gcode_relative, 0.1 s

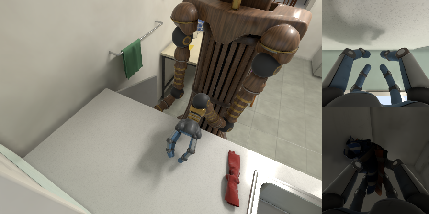R 760 -332 635, 95 -7 -31, 17 -72 68, 12, tips 0 -14 179, 22 2 179, 4 18 179, -17 0 180. L 632 110 996, 86 12 -50, -45 65 -61, 48, tips 0 34 179, 34 0 179, 0 -34 179, -33 0 179. Camera 936 250 1701, -53 -40 -75, -61 79 0

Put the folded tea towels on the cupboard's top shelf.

T1 G91 G1 X-1.7 Y-3.3 Z-2.0 A0.0 B0.4 C-0.1 S0.0
T2 G91 G1 X0.0 Y0.0 Z0.0 A0.0 B0.0 C0.0 S47.6
